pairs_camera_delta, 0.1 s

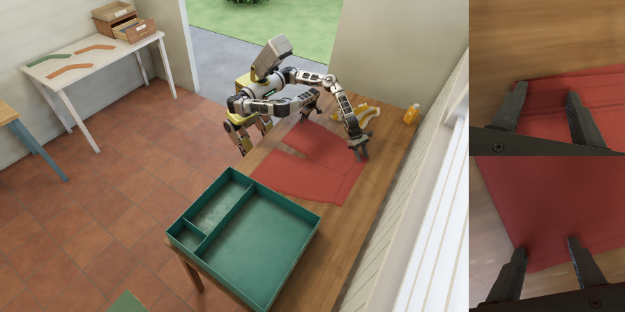R 454 -239 1750, -5 60 80, -68 56 -47, 48. L 718 8 1508, 36 91 18, -86 41 -30, 45. Base. Camera 1180, -5 -67 -74

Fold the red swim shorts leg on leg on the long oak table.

R: position x=+0 y=+1 z=+1 grip=-3 | L: position x=+0 y=+3 z=+3 | base forward=+0 left=+0 turn_left=+0.0
